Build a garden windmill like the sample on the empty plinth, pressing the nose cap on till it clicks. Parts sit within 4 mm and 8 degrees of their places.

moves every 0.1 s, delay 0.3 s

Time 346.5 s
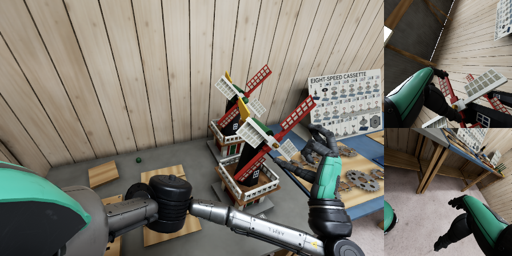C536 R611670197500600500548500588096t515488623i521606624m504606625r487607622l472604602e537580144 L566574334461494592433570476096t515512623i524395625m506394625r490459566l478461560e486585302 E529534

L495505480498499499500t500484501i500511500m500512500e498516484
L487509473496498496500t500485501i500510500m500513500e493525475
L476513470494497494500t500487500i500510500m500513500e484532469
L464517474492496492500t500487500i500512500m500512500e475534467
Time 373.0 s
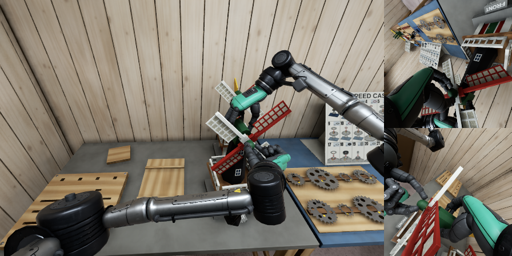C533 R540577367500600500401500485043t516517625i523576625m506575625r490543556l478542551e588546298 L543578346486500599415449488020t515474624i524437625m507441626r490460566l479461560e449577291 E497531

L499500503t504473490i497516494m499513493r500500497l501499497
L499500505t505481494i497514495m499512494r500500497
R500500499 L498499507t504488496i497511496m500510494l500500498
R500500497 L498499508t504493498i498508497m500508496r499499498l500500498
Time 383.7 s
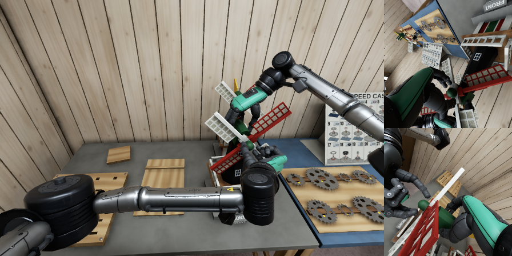C533 R540577367500600500401500485043t516518624i523576625m507575625r490543556l478542551e588546298 L542578346489498599414449490035t515478624i524428625m506428626r490460566l479461560e445570295 E497531

Lt500496500i500503500m500504500
Lt500494500i500504500m500505500
Li500504500m500505500
Lt500495500i500504500m500506500
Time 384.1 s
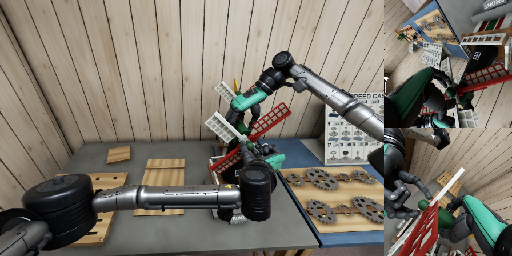C533 R540577367500600500401500485043t516518624i523576625m507575625r490543556l478542551e588546298 L542578348490498600414449491035t515478624i524428625m506428626r490460566l479461560e444570295 E497531

Lt500499500i500504500m500505500
Lt500501500i500504500m500506500
R500500500500500500500 Li500504500m500506500
Li500504501m500501500
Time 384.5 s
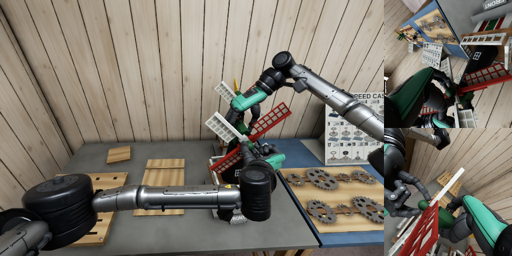C533 R540577367500600500401500485043t516517624i523576625m507575625r490543556l478542551e588546298 L542578348490498600414449491024t515473625i524433625m506435626r490460566l479461560e444570295 E497531

Rt503542485m499481494 Li500504500
Li500506500m500499499
Lt500494499i499504499m500504499
Lt501487497i499506498m500508497r500500498l500499498
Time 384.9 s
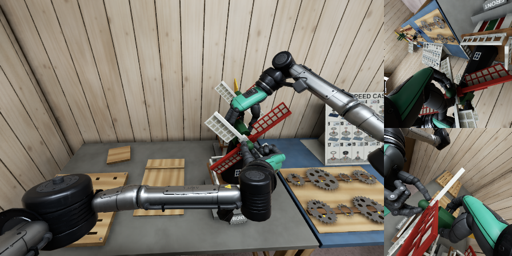C533 R540577367500600500401500485043t516518624i523576625m507575625r490543556l478542551e588546298 L542578348490498600414449491022t515475625i524438626m506438626r490460566l479461560e444570295 E497531

Lt502480494i498509496m500510496r500500497l501500497
Lt502484496i498508497m500508497l501500497
Lr500500497l501500497
L500499498r500500497
L500499497r500500497l500500498
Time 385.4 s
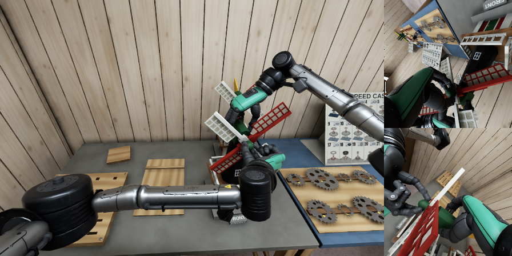C533 R540577367500600500401500485043t516518624i523576625m506575625r490543556l478542551e588546298 L542578348490498600414449491018t515473624i524439626m506440625r490460564l479461558e444570295 E497531

Lr500500497l500500498
L501500497t502483495i499510497m499509496l500500498
Lt502481494i499511496m499510495r500499497l500499498
Lt502479493i498512496m499511495l500499498
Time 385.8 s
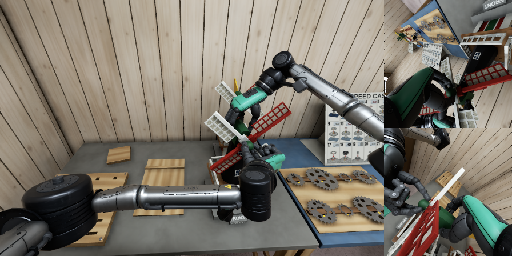C533 R540577367500600500401500485043t516518624i523576625m506575625r490543556l478542551e588546298 L542578347490498600414449491018t515472624i523439626m507440626r490460561l479461555e444570295 E497531

hold
Lr499499499l500499499
hold
L501499498500500500500
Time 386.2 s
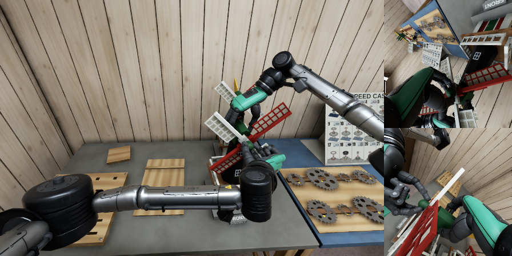C533 R540577367500600500401500485043t516518624i523576625m507575625r490543556l478542551e588546298 L542578347490498599414449490017t515472624i524439626m506440625r491459558l479460552e444570295 E497531

L500500500t502485496i499508497m500508497
Lt500496499i500502499m500502499
Lt500501500i500499500m500499500
Lt500501500i500499500m500499500
Lt500502500i499498500m500498500
Rt502542485i499478494 Lt500502500i500498500m500498500
Lt500506500i500492500m500492500r500500502l500500502
Lt500507500i500490500m500488499r501502503
Lt501504500m500489499r500501506l500502505
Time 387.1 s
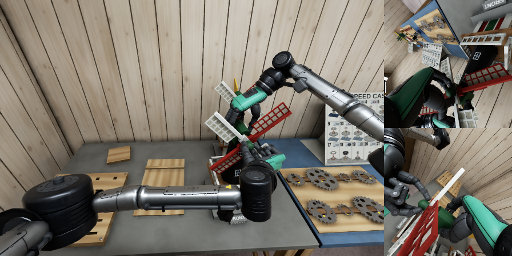C533 R540577367500600500401500485043t516518624i523576625m507575625r490543556l478542551e588546298 L542578347490498599414449490022t514474624i524437626m506438626r490459557l478459552e444570295 E497531

L500499500m500496500r500501504l500501503
Li500499500r500501503l500500503
Lr500500502l501500502
L501500497t500501500i500499500m500499500r500500502
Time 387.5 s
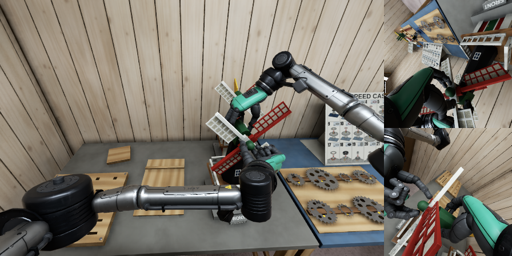C533 R540577367500600500401500485043t514518624i525576625m507575625r490543556l478542551e588546298 L542578347490498599414449491037t514480624i524428626m506428625r490460559l478459553e444570295 E497531

L501500489l500500502
R500500500500499500500 L502500479r500500502l500500502
R500500500500497500500 L503500471
R500500500500495500500 L503500466r500499501e507503499
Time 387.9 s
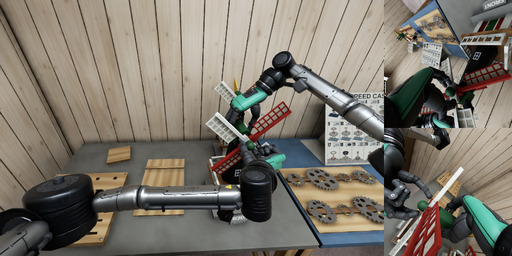C533 R540577367500600500401500485043t514518624i525576625m507575625r490543556l478542551e588546298 L542578347490498599414449490039t515480624i524426626m506426626r490461564l479460557e444570295 E497531

Rt505542485 L504500460
L504501457
L503500464
L502500475
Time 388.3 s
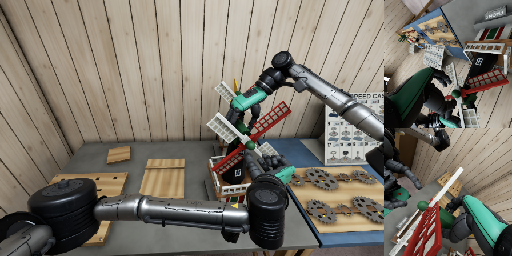C533 R540577367500600500402499481043t514518624i525575625m507575625r490543556l478542551e587546299 L543578336490498600414449491041t515481624i524425626m506425625r490460566l478461560e446571294 E497531

L501500487
hold
hold
Rt506542485
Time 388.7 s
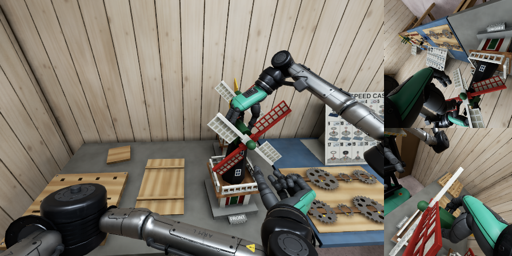C533 R540577367500600500402500481043t514518624i525575625m507575625r490543556l478542551e587546299 L544578321490498600414449491041t515481624i524425626m506425625r490460566l478460560e450574293 E497531

R499500499500502500500
R499500499500503500500
hold
R500500499t505532491i498483497m499485496
Rt501511498i499494499m499495499
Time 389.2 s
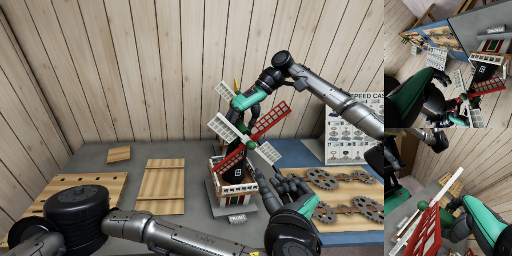C533 R539577367500600500402500481043t514518624i525575625m507575625r490543556l478542551e587546298 L545578320490498599414449491041t515481624i524425626m506425625r490460566l478460560e451574292 E497531

Rt500499500i500501500m500501500
Ri500501500
Rt500499500i500502500m500502500
Rt500499500i500502500m500502500
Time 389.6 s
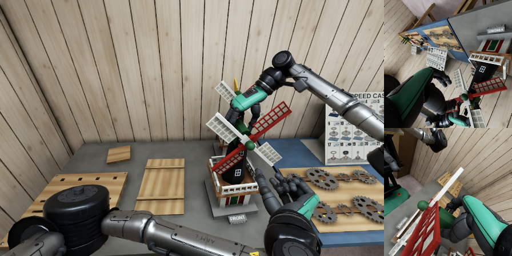C533 R539577367500600500401499483044t515517624i525576626m507576625r490543556l478542551e588546298 L545578320490498599414449491041t515481624i524425626m506425625r490460566l478460560e451574292 E497531

Rt500495500i500506500m500506500r500499501l500499501
R500500500t501490500i500510500m500510500r500499502l500500503
Rt501488500i499513500m500513500r500498506l501498505
Rt500493500i499508500m500508500r500499504l500499503
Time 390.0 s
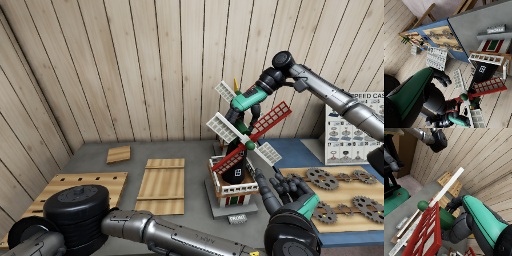C533 R539577367500600500401500483050t514514624i525579625m507578626r490543556l478542551e588546298 L545578320490498599414449491041t515481624i524425626m506425625r490460566l478460560e451574292 E497531

Ri499503500r500499507l501498505
hold
R500498500t500497500i500502500m499503500r500499503
R500487500i500503500m499504500r500500502l500500502
